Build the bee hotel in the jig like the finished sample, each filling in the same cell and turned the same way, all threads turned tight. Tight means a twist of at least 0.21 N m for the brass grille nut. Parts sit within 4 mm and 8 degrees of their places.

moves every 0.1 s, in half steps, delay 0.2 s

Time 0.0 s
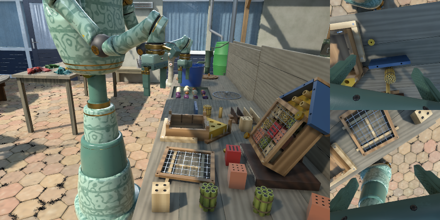C520 R493549444501600501458501409110e436514486 L529570584501600500542499591110e465527616

hold
B500502497
B500505488
B501511476
B502517463
L501500502 B502522453
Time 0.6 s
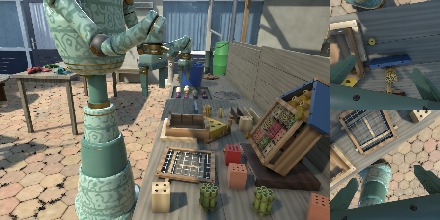C520 R490549443501600501455501411110e435514487 L531570581501600500545499589110e468527616

B502526444
B503529436
R498498501 B504532429
B505534424
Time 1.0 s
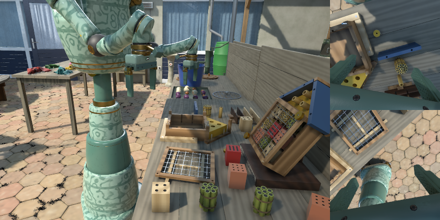C520 R475549440501600501439501421110e430514492 L542570568501600500561499579110e484527614

B505535422
B504535422
B504535424
B504533428
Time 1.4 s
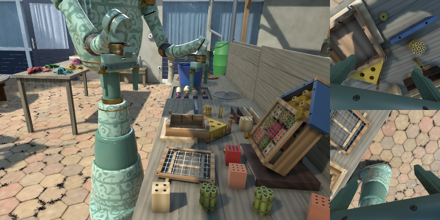C520 R459549439501600500424501435110e425514500 L550570551501600500576499565110e505527607

B504530433
B503527440
B502523450
B502518460
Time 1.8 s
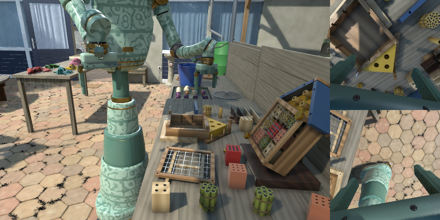C520 R441549442501600500411501454110e422514508 L555570531501600500589499546110e522527597

B501513471
B500508483
hold
hold
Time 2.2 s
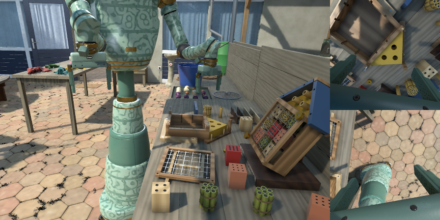C520 R436549444501600500408501460110e421514512 L556570524501600500592499540110e529527591

hold
hold
hold
hold
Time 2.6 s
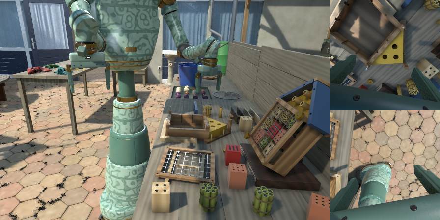C520 R435549444501600500408501460110e421514512 L556570524501600500592499540110e529527591

R498500501
R490500499498496504500
R480502499497492509500
R471504495497486517500
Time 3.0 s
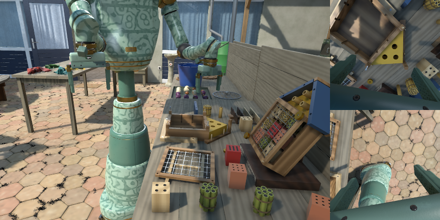C520 R435549444500600500409500459110e421514513 L556570524501600500592499540110e529527591

R460504493495482522500
R450502493496476527500
R440500492496472534500e488510508
R430496491498468540500
